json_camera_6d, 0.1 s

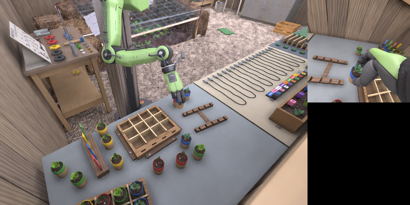R 128 -23 763, 27 66 70, 14 69 -71, 39, tips 15 19 125, 24 73 126, 6 73 125, -10 43 57. Base. Camera 1485, -2 -72 -69
{"arm": {"position": [0.128, -0.023, 0.763], "rotation": [0.954, -0.284, -0.094, 0.136, 0.692, -0.709], "gripper": 0.039, "thumb": [0.015, 0.019, 0.125], "index": [0.024, 0.073, 0.126], "middle": [0.006, 0.073, 0.125], "ring": [-0.010, 0.043, 0.057]}, "base": [0.000, 0.000, 0.000]}

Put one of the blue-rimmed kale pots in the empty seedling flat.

{"arm": {"position": [0.092, 0.018, 0.739], "rotation": [0.959, -0.155, -0.237, -0.065, 0.695, -0.716], "gripper": 0.025, "thumb": [0.017, 0.028, 0.124], "index": [0.023, 0.067, 0.125], "middle": [0.006, 0.070, 0.125], "ring": [-0.010, 0.042, 0.057]}, "base": [0.000, 0.000, 0.000]}
